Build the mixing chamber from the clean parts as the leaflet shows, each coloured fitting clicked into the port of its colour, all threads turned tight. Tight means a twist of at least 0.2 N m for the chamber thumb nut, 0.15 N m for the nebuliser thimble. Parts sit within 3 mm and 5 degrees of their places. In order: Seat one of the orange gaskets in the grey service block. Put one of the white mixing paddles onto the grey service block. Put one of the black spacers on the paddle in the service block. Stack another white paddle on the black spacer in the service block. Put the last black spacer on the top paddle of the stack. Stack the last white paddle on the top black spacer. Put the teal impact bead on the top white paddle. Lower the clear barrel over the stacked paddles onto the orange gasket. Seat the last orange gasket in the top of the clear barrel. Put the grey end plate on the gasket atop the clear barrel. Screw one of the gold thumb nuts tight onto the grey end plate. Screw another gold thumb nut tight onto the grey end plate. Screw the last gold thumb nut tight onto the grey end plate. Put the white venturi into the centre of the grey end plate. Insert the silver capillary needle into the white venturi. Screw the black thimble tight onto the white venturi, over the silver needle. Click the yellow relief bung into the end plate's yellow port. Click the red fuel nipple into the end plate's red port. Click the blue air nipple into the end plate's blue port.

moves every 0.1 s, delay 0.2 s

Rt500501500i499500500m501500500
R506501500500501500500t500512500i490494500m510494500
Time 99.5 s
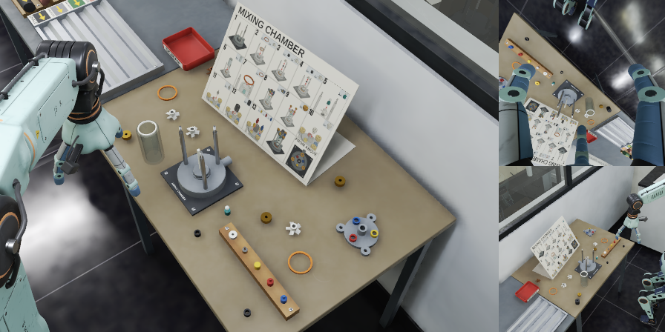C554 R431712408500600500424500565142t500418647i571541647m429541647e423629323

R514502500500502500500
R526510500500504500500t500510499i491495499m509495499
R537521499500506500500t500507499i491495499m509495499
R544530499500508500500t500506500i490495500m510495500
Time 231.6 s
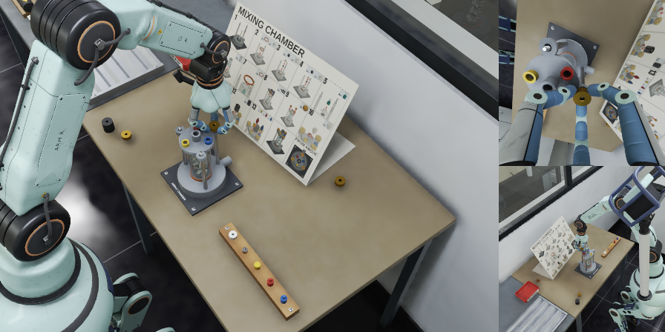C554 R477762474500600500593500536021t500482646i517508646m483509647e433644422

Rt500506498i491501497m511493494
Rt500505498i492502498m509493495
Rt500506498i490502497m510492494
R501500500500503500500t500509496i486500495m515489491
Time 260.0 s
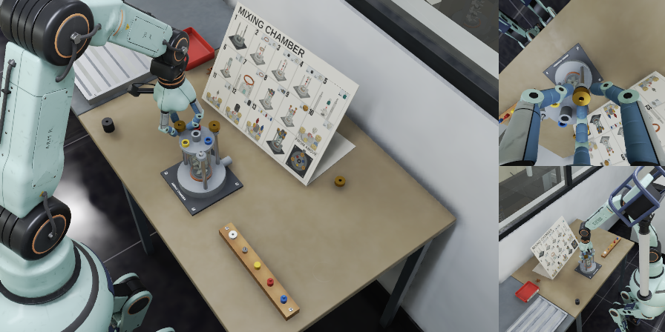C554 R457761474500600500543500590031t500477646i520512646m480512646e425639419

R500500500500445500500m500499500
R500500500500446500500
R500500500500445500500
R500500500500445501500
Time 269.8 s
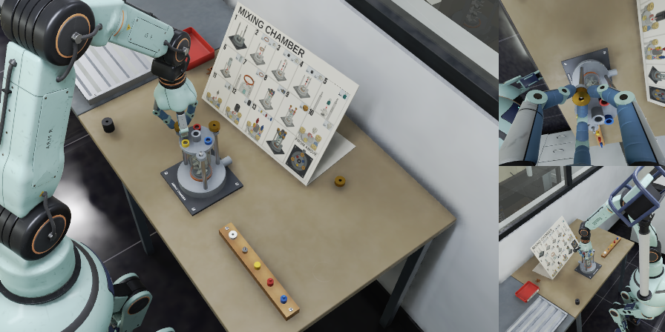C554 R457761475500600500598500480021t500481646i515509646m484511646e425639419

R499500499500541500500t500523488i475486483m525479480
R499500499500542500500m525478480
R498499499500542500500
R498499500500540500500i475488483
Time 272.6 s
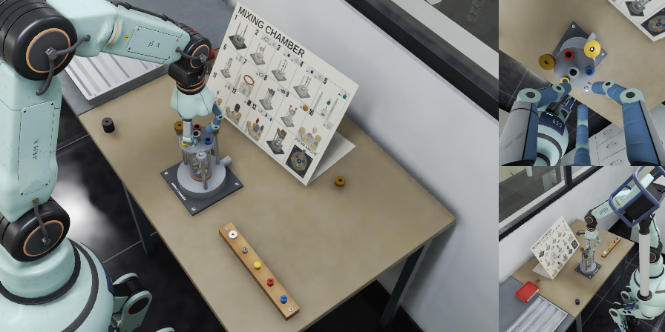C554 R472750458500600501576501435038t500473647i524513646m477514646e423635408

R550521488500451499500
R550523491500451499500
R548524494500452499500
R548525495500451499500
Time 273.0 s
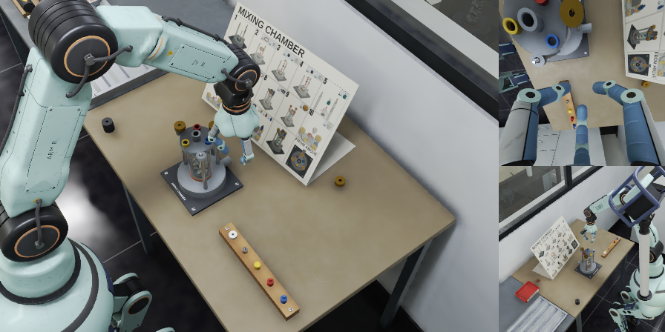C554 R494758451499600500600501503039t500473647i524514646m476514647e437642413

R548525497500451499500
R549527499500450499500
R549529502500451499500
R549530504500451499500
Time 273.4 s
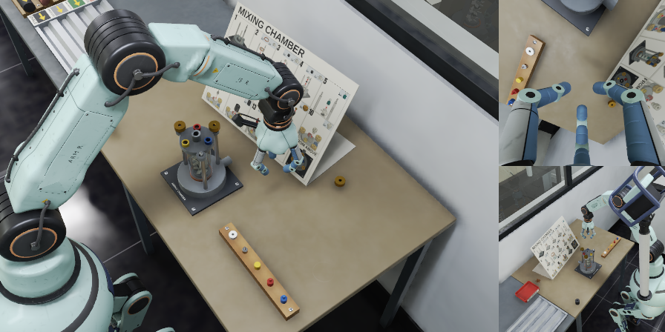C554 R515768448499600500573501569040t500472647i524514646m476514647e453654417

R548531507501452499500
R549534511501453499500
R547535518501456498500
R542534524501460498500
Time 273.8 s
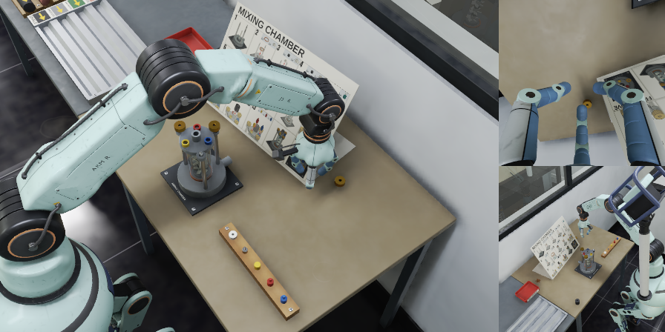C554 R537781450499600500507500600040t500472647i524514646m476514647e469673420

R528526526500469499500
R515518523500480499500
R506509515500490499500
R502504506501497499500
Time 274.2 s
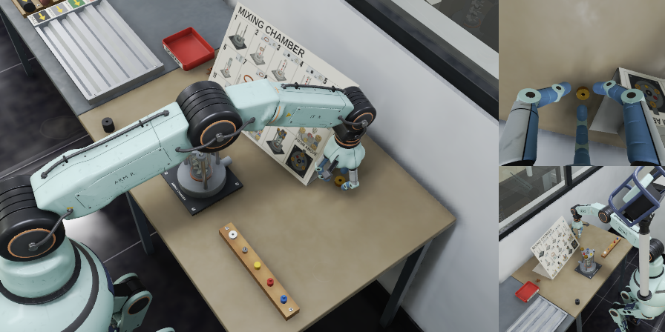C554 R554794458499600500451500587040t500472647i524514646m476514647e480701425

hold
hold
R499507500
R499513500
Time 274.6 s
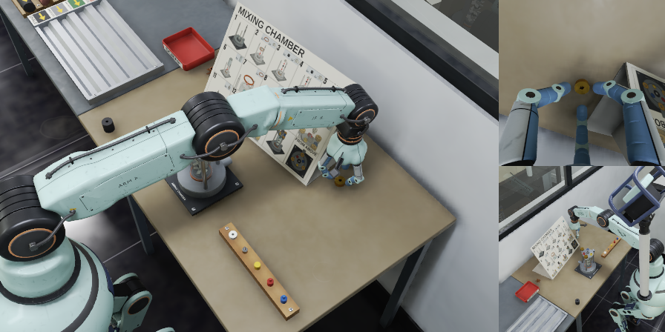C554 R555797462500600500443500582040t500472647i524514646m476514647e480708427

R499515500
R500513500t500505500i496498500m504497500
R500509500
Rt500505500i496498500m504497500
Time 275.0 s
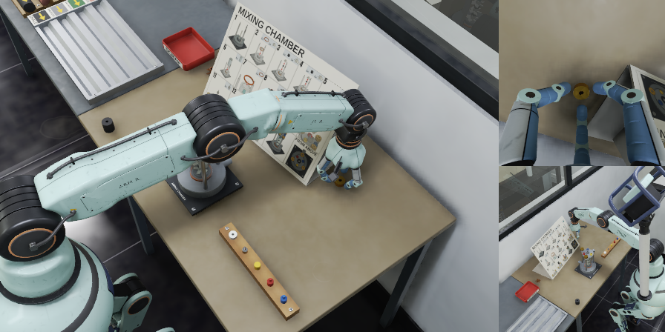C554 R555801462500600500443500582040t500472647i524514646m476514647e481710427

R500501500t500505500i496497500m504498500
Rt500505500i496497500m504498500
Rt500505500i496497500m504498500
Ri496498500m505498500
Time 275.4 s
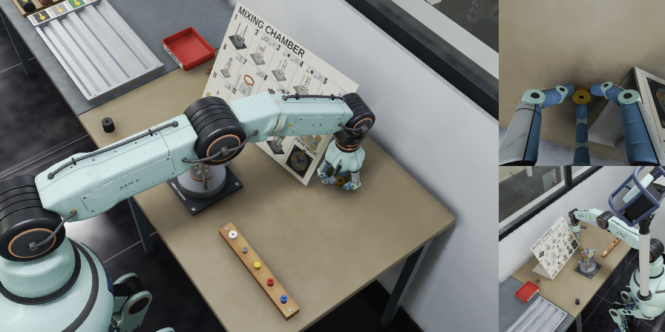C554 R555803462500600500443500582029t500479647i520512646m480511647e481712427

Rt500502499i497499499m503498499
Rt500506497i493496496m507496496
Rt500509495i489494494m511494494
Rt500509496m511494494
R500499500i490494495
R500494497500499500500i490493495
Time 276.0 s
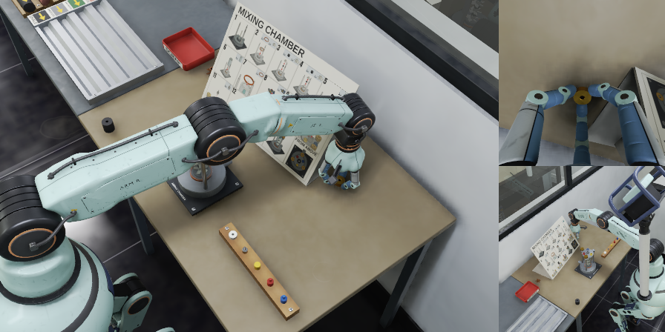C554 R555803462500600500443500582022t500482647i517510646m483510646e481712427

R499489492500497500500m510494495
R492482480500492500500
R483476470500487500500
R471469468500482500500
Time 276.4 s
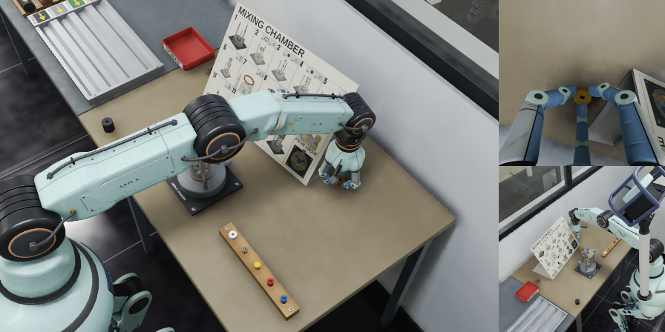C554 R555801460500600500442500581022t500482646i517510646m484510646e481708426

R460466471499478500500
R453465476499476500500
R449465481499474500500
R448466486499474501500
